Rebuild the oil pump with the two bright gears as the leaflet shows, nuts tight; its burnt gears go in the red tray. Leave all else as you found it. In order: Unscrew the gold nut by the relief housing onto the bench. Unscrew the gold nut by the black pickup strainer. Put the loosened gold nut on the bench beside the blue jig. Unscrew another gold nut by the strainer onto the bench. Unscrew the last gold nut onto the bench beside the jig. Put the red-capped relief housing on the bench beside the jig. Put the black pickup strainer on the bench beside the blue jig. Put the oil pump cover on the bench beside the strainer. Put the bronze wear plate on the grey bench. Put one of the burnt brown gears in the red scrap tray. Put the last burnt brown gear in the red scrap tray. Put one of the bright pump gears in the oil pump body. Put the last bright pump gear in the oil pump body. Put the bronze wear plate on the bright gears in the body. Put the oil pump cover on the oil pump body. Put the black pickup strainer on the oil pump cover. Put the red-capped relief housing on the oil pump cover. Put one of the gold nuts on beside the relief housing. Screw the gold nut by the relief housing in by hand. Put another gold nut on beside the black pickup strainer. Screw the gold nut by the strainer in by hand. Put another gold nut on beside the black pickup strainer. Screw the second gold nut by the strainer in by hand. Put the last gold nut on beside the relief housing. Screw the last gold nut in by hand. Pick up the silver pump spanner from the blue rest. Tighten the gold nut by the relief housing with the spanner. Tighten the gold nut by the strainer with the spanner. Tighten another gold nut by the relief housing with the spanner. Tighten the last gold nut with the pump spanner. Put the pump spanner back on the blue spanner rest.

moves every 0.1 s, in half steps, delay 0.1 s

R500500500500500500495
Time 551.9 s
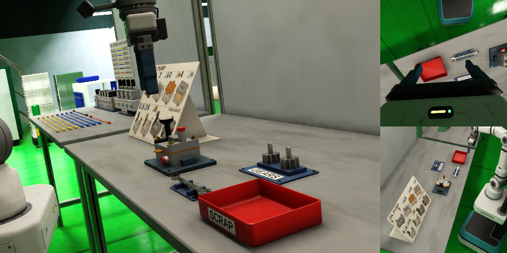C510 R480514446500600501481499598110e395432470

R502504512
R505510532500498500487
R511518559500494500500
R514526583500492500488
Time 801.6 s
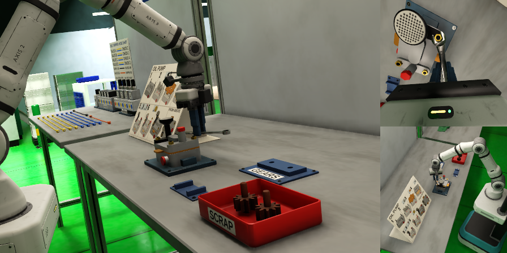C510 R499556546501600501563499578013e432449504

R479498479499542502500
R480498481499540502500
R483498486499526502500
R489498491499514502500
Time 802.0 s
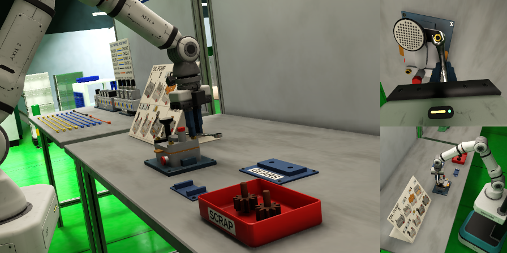C510 R496556544501600501579499562013e430447502

hold
hold
R493498496499500502500
R495498497499496502500
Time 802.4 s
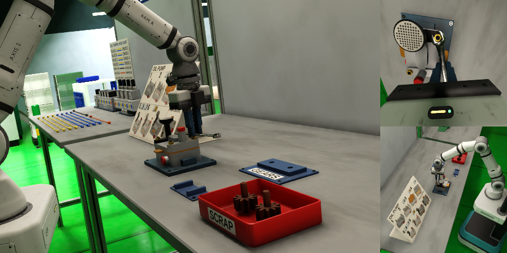C510 R496556544501600501579499562013e430447502

R501498502499488502500
R505498503499482502500
R513498500500486500500
R517498493500494500500
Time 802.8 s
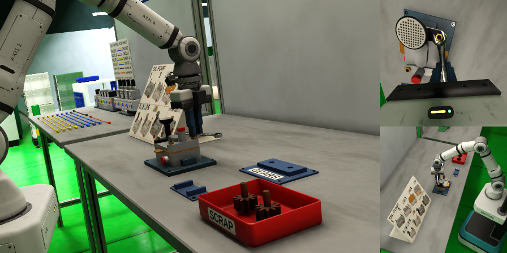C510 R498556544500600500573500569013e431448503

R516498491500498500500
R512496492
R505480496500498500500
R501460496500494500500
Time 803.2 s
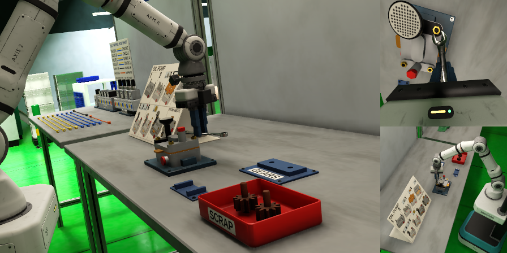C510 R500555542499600500572500570013e432449502

R498444486499482498500
R496444474500470500500
R494458460500452500500
R493478450498438501500
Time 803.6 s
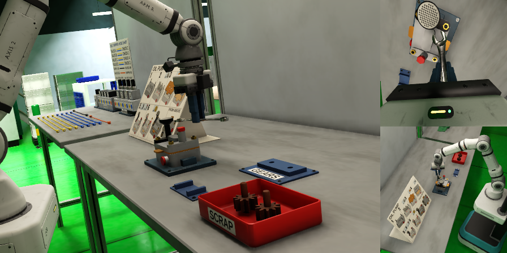C510 R500544537500600500554499584013e427444497

R490496438498424501500
R490506430498414501500
R489512426500410500500
R489514428500410500500
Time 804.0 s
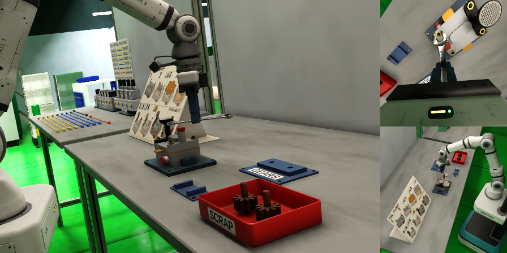C510 R498545523500600500497500600013e424441491

R489514428498410501500
R489512426498408501500
R489512426500408500500
R489512426500410500500
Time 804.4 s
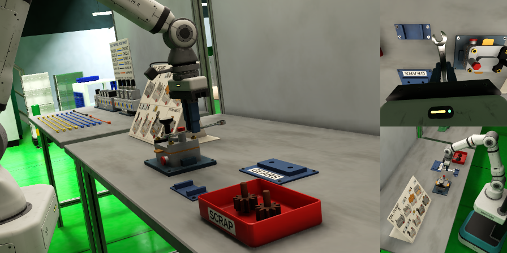C510 R495548508500600501435499576013e421439485

R489514428498410499500
R489514428498408501500
R489514428498408501500
R489514428500412500500
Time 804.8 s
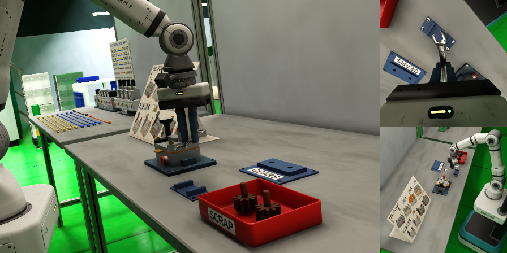C510 R494551492500600501402500519013e420438480

R489524434500420500500
R492534444498430501500
R493550456498444501500
R495562470500460500500
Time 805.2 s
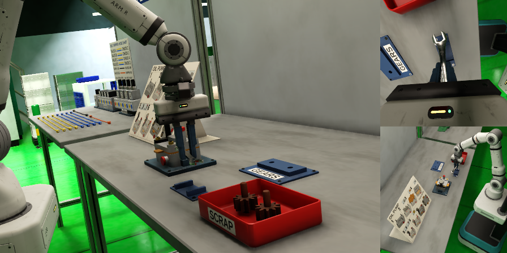C510 R492558480499600501405499468013e423439476

R495564483500478500500
R498556494
R499536498499498498500
R500518500
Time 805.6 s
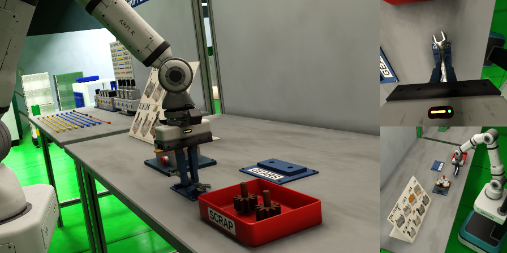C510 R491570478499600501409500458013e430443475

R500506500500500500500
R500502500500500500511
hold
hold
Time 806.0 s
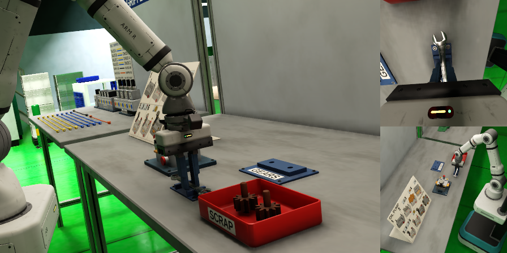C510 R491571478500600500409500458021e431443475

hold
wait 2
R500490500
R500478500500500500506
R498460501
